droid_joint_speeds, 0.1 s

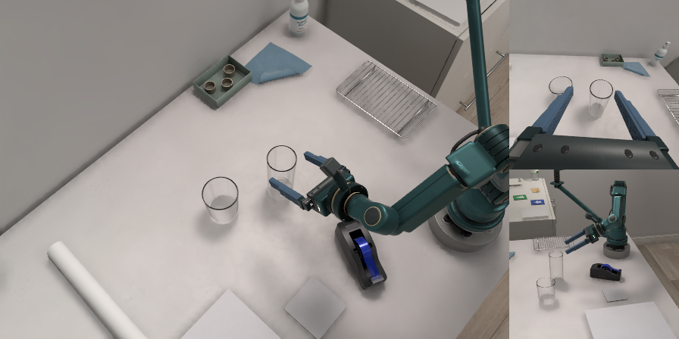R joints -27 22 113 -74 61 -53, 388 -36 200, 55 -67 -51, -78 -63 0, 80. Camera 446 415 1040, 2 -48 -88, -100 1 -3

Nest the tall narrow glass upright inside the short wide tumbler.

[0.07, 0.09, 0.04, -0.05, -0.04, 0.15, 0.00]
